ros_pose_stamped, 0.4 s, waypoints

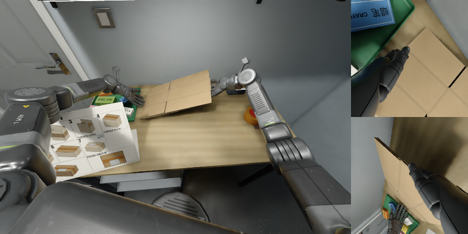R 644 23 225, 11 99 -2, 39 -6 -92, 28, tips 58 103 73, 27 142 99, 3 150 106, -19 140 103, -40 123 85. L 603 326 102, 30 -92 -26, -34 -36 87, 26, tips 55 -104 74, 27 -144 97, 3 -146 109, -19 -137 105, -40 -123 85. Base. Head 14 52. Camera 67 20 644, 60 15 -79, 24 -97 0
right_pose: {position: {x: 0.6445, y: 0.0228, z: 0.2251}, orientation: {x: -0.707, y: -0.105, z: -0.176, w: 0.677}}
right_gripper: {position: 0.0277}
right_thumb: {thumb_x: 0.0581, thumb_y: 0.1033, thumb_z: 0.0733}
right_index: {index_x: 0.0268, index_y: 0.1418, index_z: 0.0993}
right_middle: {middle_x: 0.0029, middle_y: 0.1502, middle_z: 0.1055}
right_ring: {ring_x: -0.0190, ring_y: 0.1403, ring_z: 0.1025}
right_little: {little_x: -0.0400, little_y: 0.1230, little_z: 0.0851}
left_pose: {position: {x: 0.6029, y: 0.3259, z: 0.1016}, orientation: {x: 0.792, y: -0.054, z: 0.226, w: 0.564}}
left_gripper: {position: 0.0260}
left_thumb: {thumb_x: 0.0555, thumb_y: -0.1041, thumb_z: 0.0739}
left_index: {index_x: 0.0266, index_y: -0.1437, index_z: 0.0966}
left_middle: {middle_x: 0.0034, middle_y: -0.1463, middle_z: 0.1088}
left_ring: {ring_x: -0.0187, ring_y: -0.1375, ring_z: 0.1050}
left_little: {little_x: -0.0396, little_y: -0.1227, little_z: 0.0849}
base: {forward: 0.0000, left: 0.0000, turn_left: 0.000}
head: {pan: 0.239, tilt: 0.902}

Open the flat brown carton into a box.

right_pose: {position: {x: 0.6403, y: 0.0485, z: 0.2371}, orientation: {x: -0.703, y: -0.104, z: -0.173, w: 0.682}}
right_gripper: {position: 0.0301}
right_thumb: {thumb_x: 0.0555, thumb_y: 0.1033, thumb_z: 0.0751}
right_index: {index_x: 0.0262, index_y: 0.1437, index_z: 0.0957}
right_middle: {middle_x: 0.0042, middle_y: 0.1526, middle_z: 0.1033}
right_ring: {ring_x: -0.0182, ring_y: 0.1440, ring_z: 0.0986}
right_little: {little_x: -0.0400, little_y: 0.1229, little_z: 0.0852}
left_pose: {position: {x: 0.6019, y: 0.3218, z: 0.1018}, orientation: {x: 0.784, y: -0.053, z: 0.225, w: 0.576}}
left_gripper: {position: 0.0247}
left_thumb: {thumb_x: 0.0551, thumb_y: -0.1037, thumb_z: 0.0741}
left_index: {index_x: 0.0270, index_y: -0.1432, index_z: 0.0963}
left_middle: {middle_x: 0.0035, middle_y: -0.1446, middle_z: 0.1106}
left_ring: {ring_x: -0.0182, ring_y: -0.1370, ring_z: 0.1049}
left_little: {little_x: -0.0396, little_y: -0.1228, little_z: 0.0848}
base: {forward: -0.0007, left: -0.0003, turn_left: -0.001}
